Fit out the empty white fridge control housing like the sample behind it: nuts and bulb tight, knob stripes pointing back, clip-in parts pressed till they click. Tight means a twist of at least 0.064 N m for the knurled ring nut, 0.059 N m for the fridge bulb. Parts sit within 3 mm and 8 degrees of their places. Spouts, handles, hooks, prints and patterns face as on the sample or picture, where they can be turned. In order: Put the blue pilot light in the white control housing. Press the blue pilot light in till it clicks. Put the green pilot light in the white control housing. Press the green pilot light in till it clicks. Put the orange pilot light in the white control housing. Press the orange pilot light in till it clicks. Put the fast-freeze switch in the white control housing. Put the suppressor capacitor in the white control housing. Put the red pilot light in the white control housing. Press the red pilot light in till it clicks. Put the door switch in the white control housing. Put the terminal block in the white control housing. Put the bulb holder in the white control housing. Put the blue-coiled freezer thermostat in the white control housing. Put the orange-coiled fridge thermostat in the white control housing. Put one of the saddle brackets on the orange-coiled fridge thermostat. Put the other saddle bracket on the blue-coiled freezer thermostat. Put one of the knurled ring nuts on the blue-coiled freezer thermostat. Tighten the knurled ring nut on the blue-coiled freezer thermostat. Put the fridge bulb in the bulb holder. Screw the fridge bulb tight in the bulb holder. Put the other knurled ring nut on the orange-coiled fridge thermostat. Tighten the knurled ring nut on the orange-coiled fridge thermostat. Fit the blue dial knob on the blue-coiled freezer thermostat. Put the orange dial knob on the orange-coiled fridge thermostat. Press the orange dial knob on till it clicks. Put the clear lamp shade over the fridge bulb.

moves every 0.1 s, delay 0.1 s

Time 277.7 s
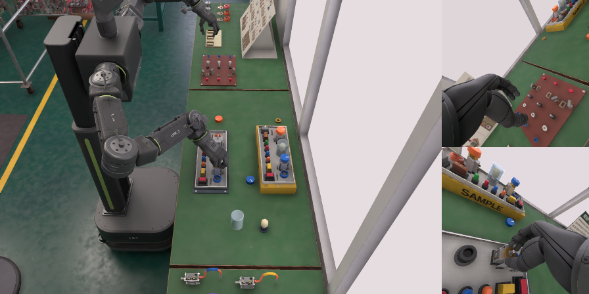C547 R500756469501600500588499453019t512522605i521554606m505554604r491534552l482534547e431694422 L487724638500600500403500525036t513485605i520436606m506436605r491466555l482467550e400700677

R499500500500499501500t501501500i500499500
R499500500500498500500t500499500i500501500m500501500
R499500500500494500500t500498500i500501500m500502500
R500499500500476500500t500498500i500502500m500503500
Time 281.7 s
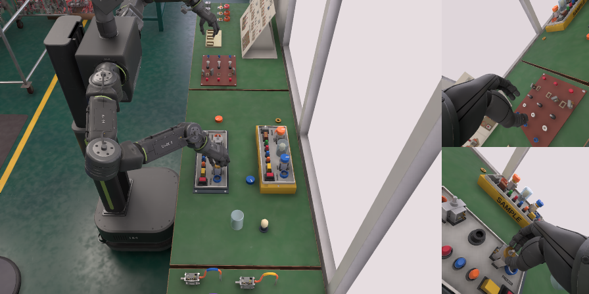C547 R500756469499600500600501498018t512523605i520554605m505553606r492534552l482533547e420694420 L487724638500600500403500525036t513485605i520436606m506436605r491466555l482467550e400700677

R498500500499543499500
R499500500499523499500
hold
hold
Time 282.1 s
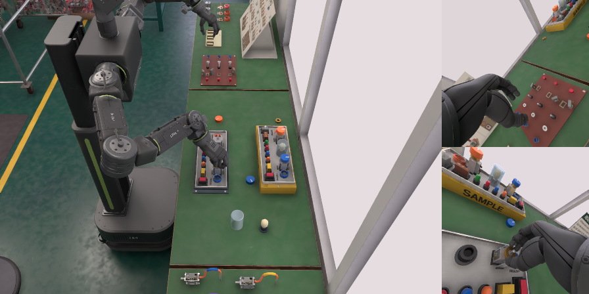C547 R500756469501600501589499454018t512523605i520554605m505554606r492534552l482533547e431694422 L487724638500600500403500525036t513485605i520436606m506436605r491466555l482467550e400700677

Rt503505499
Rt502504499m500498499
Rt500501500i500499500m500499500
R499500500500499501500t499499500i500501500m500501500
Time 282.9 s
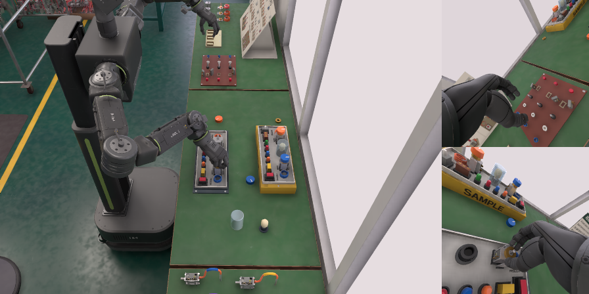C547 R500756469500600500590500457022t511521605i520557605m505556606r492534552l482533547e431694422 L487724638500600500403500525036t513485605i520436606m506436605r491466555l482467550e400700677

R500497498500441500500t501497500i500503501r500500502l500500501
R500497498500437499500m500503500
R501497499501438499500i500501500r500500502l500500501
R502497500501439498500r500500502l500500501
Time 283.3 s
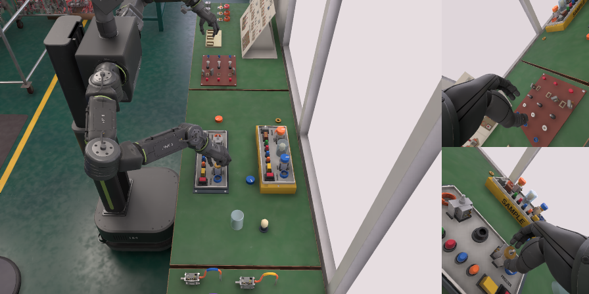C547 R500756469498600499597502525030t512518605i520560606m505561606r492534554l482533548e420694419 L486724638500600500403500525036t513485605i520436606m506436605r491466555l482467550e400700677

R501497501501439498500l500500501
R500498502501438499500l501500501
R498499502501436500500l501500501e535498507
R498499501502433500500
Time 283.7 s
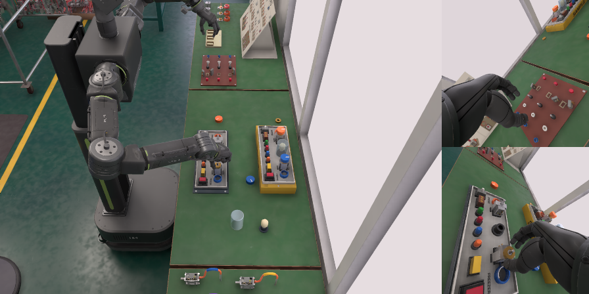C547 R500755469499600499553502584031t512518605i520561605m505561606r492534555l482533549e423694420 L487724638500600500403500525036t513485605i520436606m506436605r491466555l482467550e400700677

R498501500502432500500l500500501
R498502499501436500500
R499502499501456500500
R499501499500477500500
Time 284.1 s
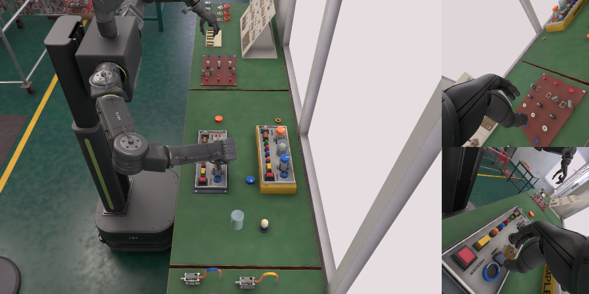C547 R500756469500600500477500597031t512518605i520561605m505561606r492534556l482533550e438694425 L487724638500600500403500525036t513485605i520436606m506436605r491466555l482467550e400700677

hold
hold
hold
R499499500499501500500t500504500i500498501m500497500
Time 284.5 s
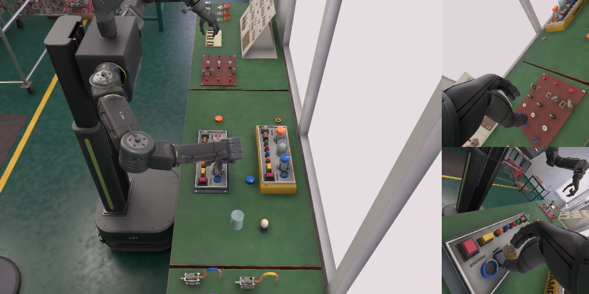C547 R500756469500600501465500594031t512518605i520561605m505561606r492534556l482533550e442695427 L487724638500600500403500525036t513485605i520436606m506436605r491466555l482467550e400700677

R499499500500502500500t500507500i500496501m500494500
R499499500500503500500i500495500
R499500500500508500500t500506500i500493500m500494500
R499499500500527500500t500500499i500493499m500499499e482497491
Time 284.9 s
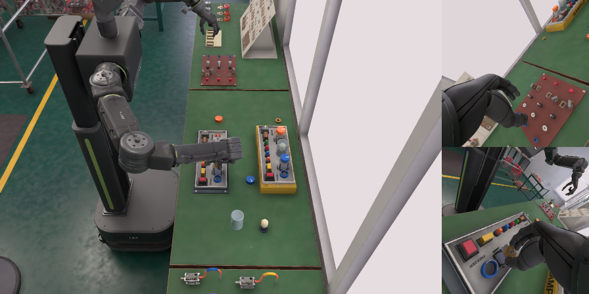C547 R500756469500600500468500595021t512523605i520557606m505556606r492534556l482533550e442695427 L487724638500600500403500525036t513485605i520436606m506436605r491466555l482467550e400700677

R499499500500547500500t500502499i500497499m500498499
R499498500500559500500t501507498m500497499r500500499l500500499
R498498501501561499500r500500498l500500498
R499498501501557499500i499499500
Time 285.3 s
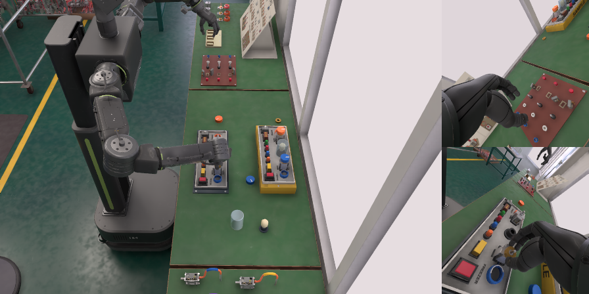C547 R500756469499600499522501597019t512523604i521555605m505555606r492534555l482533550e432694423 L487724638500600500403500525036t513485605i520436606m506436605r491466555l482467550e400700677

R500498502501552499500t501505499i499498500r500500498l501500498
R500498501501548499500r500500498
R500498501501547499500r500501498
R500499500501546499500
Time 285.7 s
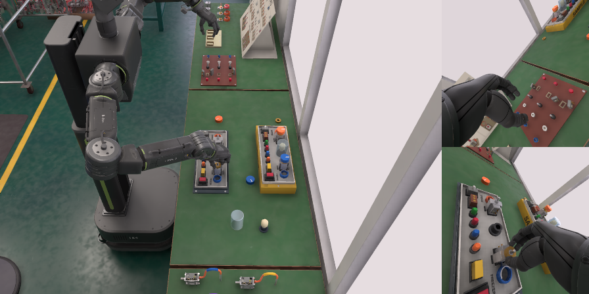C547 R500756469499600499576501565019t512523604i520555606m505555606r492534553l482533547e421694420 L487724638500600500403500525036t513485605i520436606m506436605r491466555l482467550e400700677

R500499500501545499500
R501498499500546499500
R501498499500549499500
R500500499500555500500e530500506
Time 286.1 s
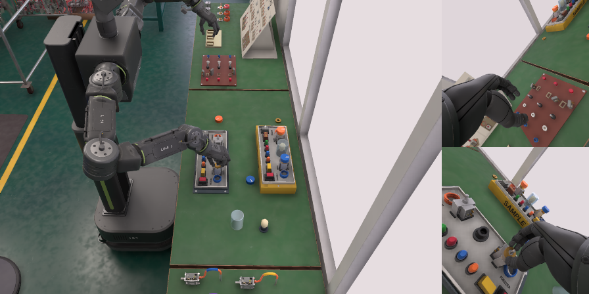C547 R500756469499600500599501514018t512524604i520554606m505554606r492535552l482533547e419694419 L487724638500600500403500525036t513485605i520436606m506436605r491466555l482467550e400700677

R498501500500558499500m500499499
R498501500499543499500
R499501500499523499500t502505499
hold
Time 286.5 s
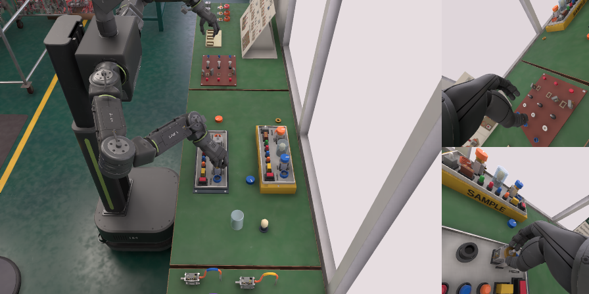C547 R500756469501600501590500456018t512524604i520554606m505554605r492535552l482533547e429694422 L487724638500600500403500525036t513485605i520436606m506436605r491466555l482467550e400699677

hold
hold
Rt501503500m500499500
R499500499500499501500t500501500i500499500
Rt500499500i500501500m500501500
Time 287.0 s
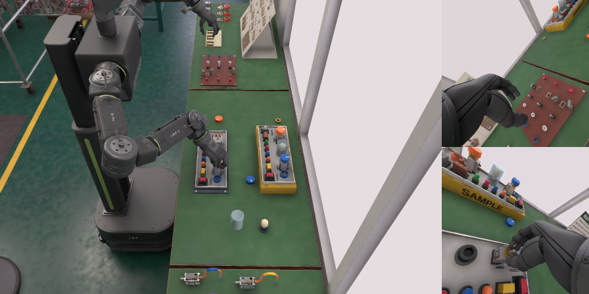C547 R500756469501600500588500453018t512524604i520554606m505554605r492535552l482533547e431695422 L487724638500600500403500525036t513485605i520436606m506436605r491466555l482467550e400700677

R499500499500495500500i500502500m500502500
R500499499500478500500t500498500i500503500m500503500
R500498499500458500500t500498500i500503500m500503500
R500497499500446500500t500495500i500506500m500504500r500500501
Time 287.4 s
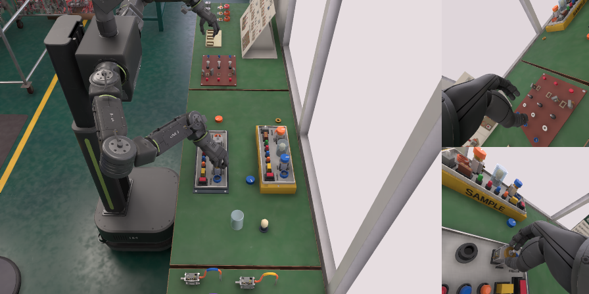C547 R500756469500600500592500461021t512522605i520556606m505556605r492535552l482533547e429694422 L487724638500600500403500525036t513485605i520436606m506436605r491466555l482467550e400700677

R500497499500442499500i500504500m500504500r500500502l500500501
R500498499501443499500t501497500r500499502
R501498500501445499500t501499500r500500502l500500501
R501498500501446499500l500500502
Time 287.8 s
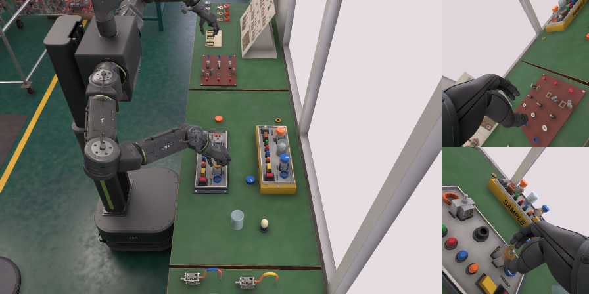C547 R500756469498600499596502528030t512518605i520561606m505560605r492534553l482533548e419694419 L487724638500600500403500525036t513485605i520436606m506436605r491466555l482467550e400700677

R500498501501445499500r500500502
R499499501501443499500e525498505 Le500500501
R498499502501440499500
R498500500501439499500
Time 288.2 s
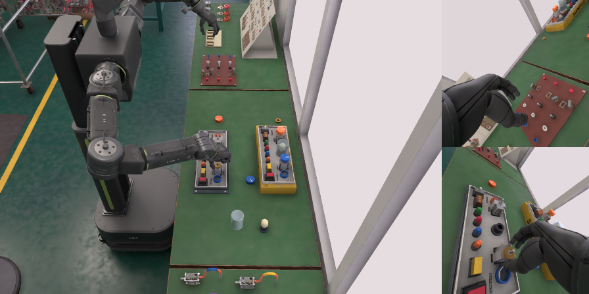C547 R500756469499600499558502582031t513517605i520561606m505561605r492534555l482533550e423694420 L487724638500600500403500525036t513485605i520436606m506436605r491466555l482467550e400700677

R498501499501442500500
R499501499501459500500
hold
R498500500
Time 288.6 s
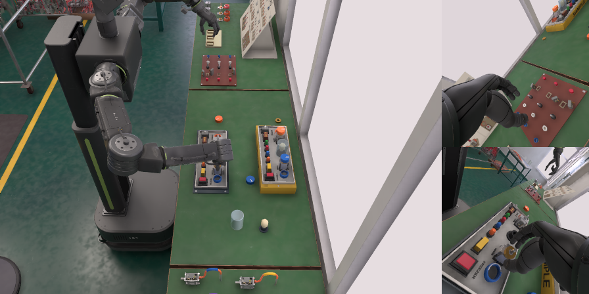C547 R500756469500600500494500600031t513517605i520561606m505561605r492534556l482533550e436694424 L487724638500600500403500525036t513485605i520436606m506436605r491466555l482467550e400700677

hold
hold
hold
hold
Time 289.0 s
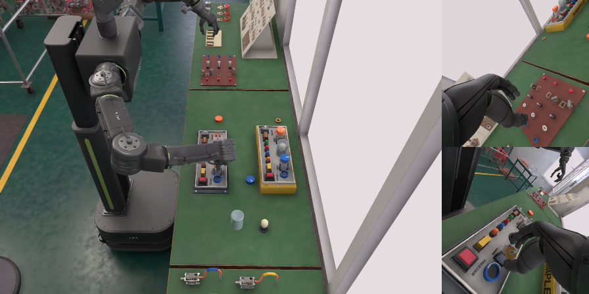C547 R499756469500600500488500599031t513517605i520561606m505561605r492534556l482533550e437694425 L487724638500600500403500525036t513485605i520436606m506436605r491466555l482467550e400700677

Rt500506500i500493500m500495500
R499500500500501500500
R499499500500503500500i500493500m500495500
R499499500500507500500t500505500i500493500m500495500
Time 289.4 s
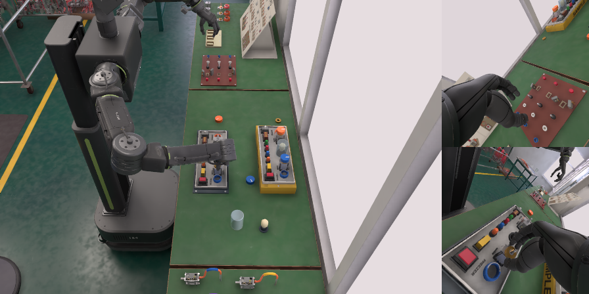C547 R500756469500600500488500599023t513521605i520556606m505557605r492534556l482533550e437694425 L487724638500600500403500525036t513485605i520436606m506436605r491466555l482467550e400700677

R499499500500520500500t500499500i500498499m500495500
R499499500500534500500t500501500i499497499m500499500
R499499500500542500500t501506498i499495498m500498498r500500499
R499499500501543499500t501512497i499493498m500497498r500500497l500500498
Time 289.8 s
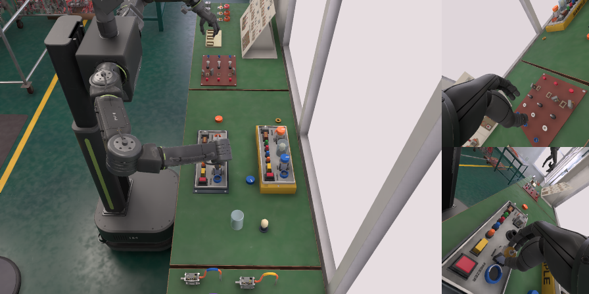C547 R500756469500600500510501600020t512522605i521554606m505554606r492534556l482533550e433694423 L487724638500600500403500525036t513485605i520436606m506436605r491466555l482467550e400700677

R499499500501540499500t501512497m500496498l501500498
R499499500501537499500i498493498
R499499500500535500500m500495498r500500498l501500498
R500499500500533500500r500500498
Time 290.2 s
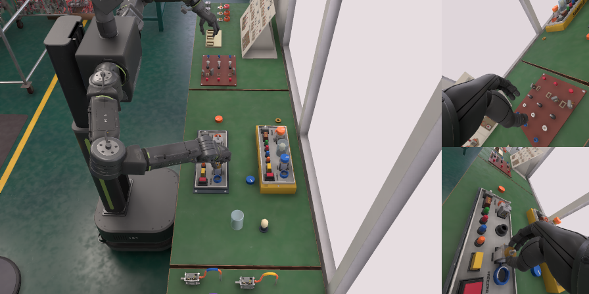C547 R500756469500600500557500582017t512524604i521553606m505555605r492534553l483533548e423694420 L487724638500600500403500525036t513485605i520436606m506436605r491466555l482467550e400700677

R500500500500533500500t503507498m500497499r500500498l500500498
R500500500501532499500t503506499i499494499r500500498l500500498
R499500500501532499500
R499501499501532500500
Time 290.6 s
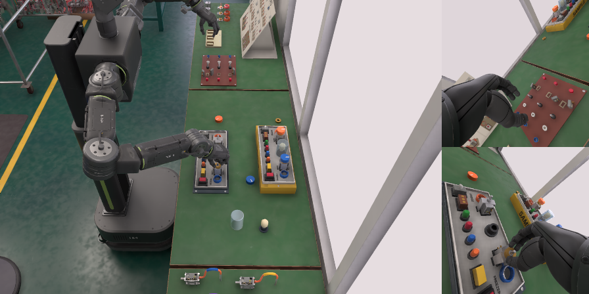C547 R500756469500600499585501553015t511525604i520552605m505553604r492534551l483533546e419694419 L487724638500600500403500525036t513485605i520436606m506436605r491466555l482467550e400700677

R499502498500532500500t502505499m500498500r499501499l500501500
R500502498500533500500
R500502498500535500500t502506498i499497499m500496499r500501499l500501499
R499502498500539500500e522498503
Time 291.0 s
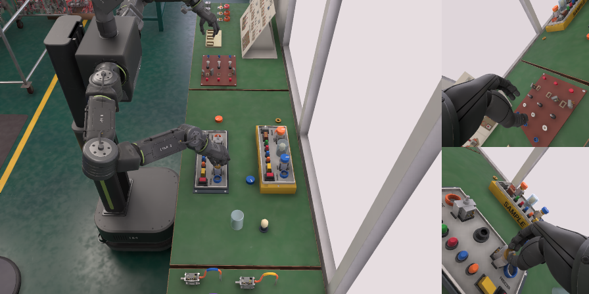C547 R500755469500600500599500517010t511528604i520549605m505553605r491534550l482534545e419694419 L487724638500600500403500525036t513485605i520436606m506436605r491466555l482467550e400699677

R499503498500544500500r500501498l500501498
R498503498500545500500
R498503498499533500500
R498503498499518501500
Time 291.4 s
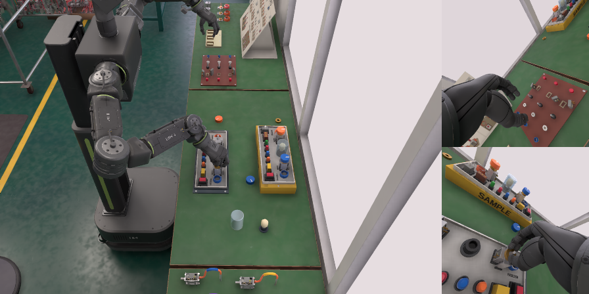C547 R500755469501600501594500467010t509528603i520548605m506553605r492535548l482535543e427694421 L487724638500600500403500525036t513485605i520436606m506436605r491466555l482467550e400699677

R499500499500500500500
hold
hold
hold
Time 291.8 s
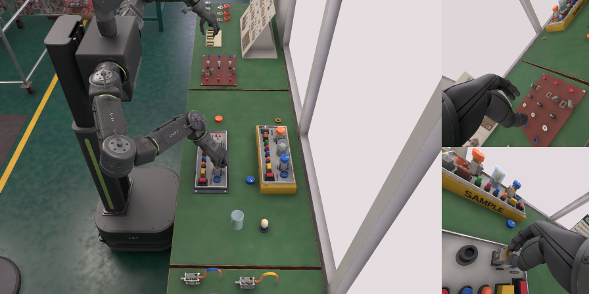C547 R500755469502600501590499457010t510528603i519548605m506553605r492535548l482535543e430694422 L487724638500600500403500525036t513485605i520436606m506436605r491466555l482467550e400699677

hold
Ri500497499r500501499
Rt503505499i500499499m500498499r500501500
R499500499500499500500t503498500i500505500m500502500r500500501l501498502
Rt502492501i501511501m500507501r500498506l500499504
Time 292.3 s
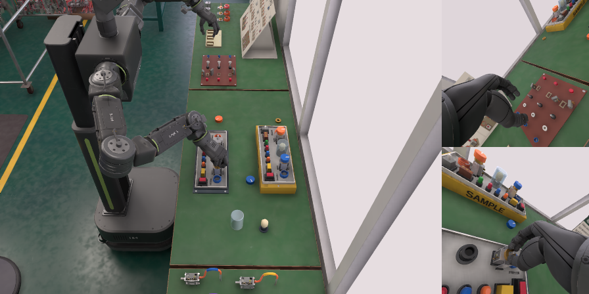C547 R500755469501600501591499458010t510528603i520548605m506553605r492536547l482535543e430694422 L487724638500600500403500525036t513485605i520436606m506436605r491466555l482467550e400699677

R499499500500495500500t502490501i500512501m500508501r500498507l501498506
R499499500500476500500t501489501l500499505
R499498500500456500500t501493501r500500504
R499497499500443500500t500498500i500501500r500500502
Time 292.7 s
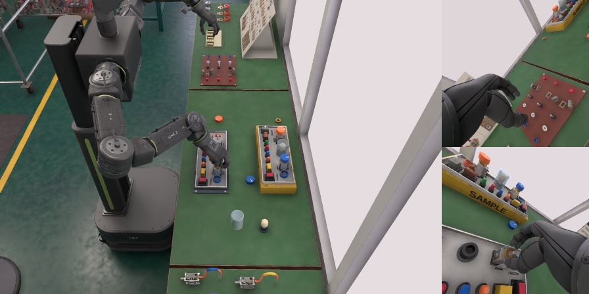C547 R500755469501600501594500467028t512519604i520559605m506560606r492534554l482533549e427694421 L487724638500600500403500525036t513485605i520436606m506436605r491466555l482467550e400699677

R499497498501440500500
R500498499501440499500
R501499500501441499500t500501500
R500499501501440498500
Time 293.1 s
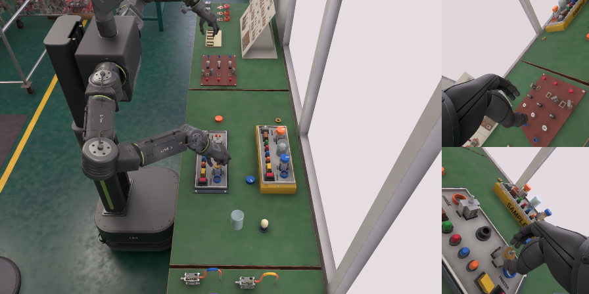C547 R499755469498600500593502537031t512517604i520560605m506561606r492534556l482533550e418693419 L486724638500600500403500525036t513485605i520436606m506436605r491466555l482467550e400699677

R499499501502439499500
R498499501502436499500e535499507
R498499500502434499500
R499501499500433499500
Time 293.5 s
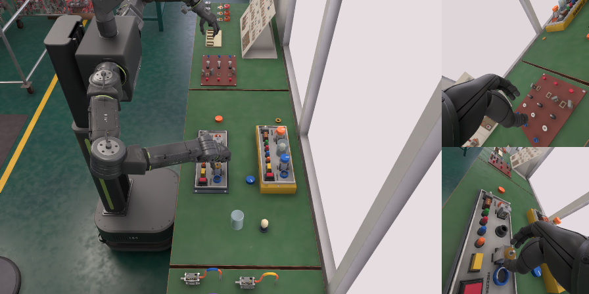C547 R499755469498600500543500590030t513518604i520560605m506561606r492534556l482533550e426694421 L487724638500600500403500525036t513485605i520436606m506436605r491466555l482467550e400699677

R499503498500437499500
R499504499499456499500
R499503499
R498502500499493500500
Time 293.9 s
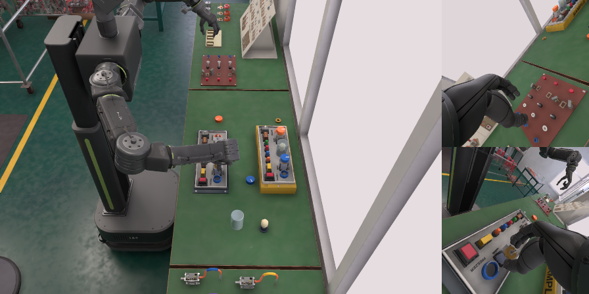C547 R500756468500600501471499596030t513518604i520560605m506561606r492534556l482533550e441695426 L487724638500600500403500525036t513485605i520436606m506436605r491466555l482467550e400699677

hold
hold
hold
Rt500503500i500497500m500496500
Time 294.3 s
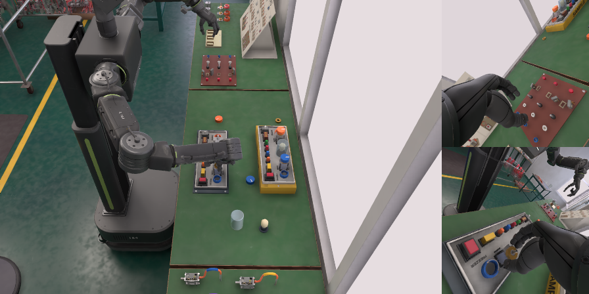C547 R499757468500600500465500594030t513518604i520560605m506561606r492534556l482533550e442695427 L487724638500600500403500525036t513485605i520436606m506436605r491466555l482467550e400699677

R499500500500501500500t500505500i500495500m500494500
Ri500495500m500494500
R499500499500502500500t500504500i500495500m500494500
R499499499500502500500t500504500i500495500m500499499
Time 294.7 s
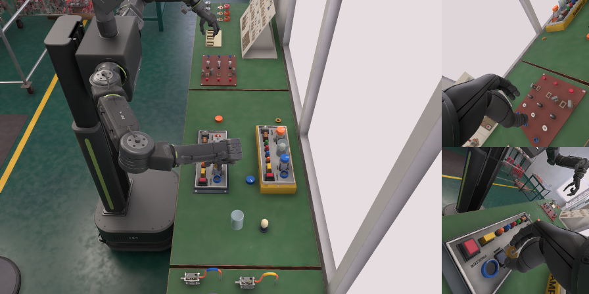C547 R499757468500600500466500594022t513521604i520556605m506556606r492534556l482533550e442695427 L487724638500600500403500525036t513485605i520436606m506436605r491466555l482467550e400699677

R499499500500504500500t500499500i500494500
R499500500500508500500t500504499i500497499m499495498
R499500500500512500500t501513496i499495497m499491497r500500498l500501498e493495496
R499500499500515499500t502517495i499494497m499490497l501500498
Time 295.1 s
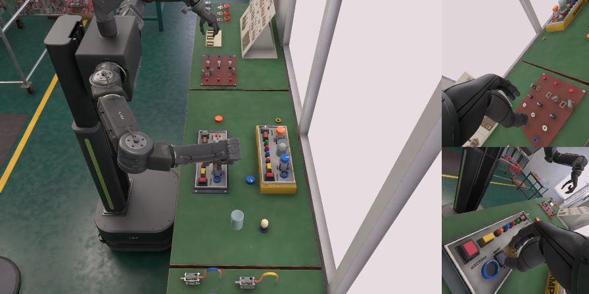C547 R499757469500600500471500596020t512521605i520553606m506555605r492534556l482533550e441695426 L487724638500600500403500525036t513485605i520436606m506436605r491466555l482467550e400699677

R499499499500517499500r500500497
R499499499500517500500t503516495i499493498l501500498
R500499499500517500500t503518495m500488496r500500498
R500499499500517500500t505520494i498492498m500487495r500500498l500500498
